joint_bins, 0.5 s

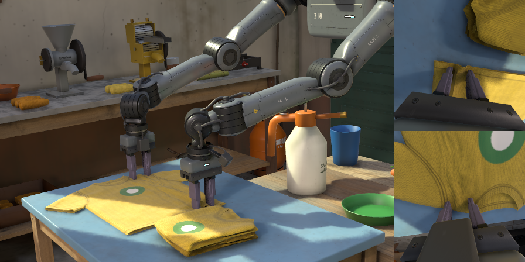R joints 50 5 -7 28 -35 -74 -60, 651 -238 794, 1 1 -100, 100 8 1, 38. L joints 43 -7 -12 39 -17 -81 -56, 626 95 794, 0 0 -100, 100 7 0, 32. Torso joints 469. Base. Camera 1320 1324 1337, -47 -85 -24, -86 50 -6

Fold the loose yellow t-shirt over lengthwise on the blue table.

127 128 129 130 127 128 129 87 127 128 129 129 127 127 128 76 128 128 128 128
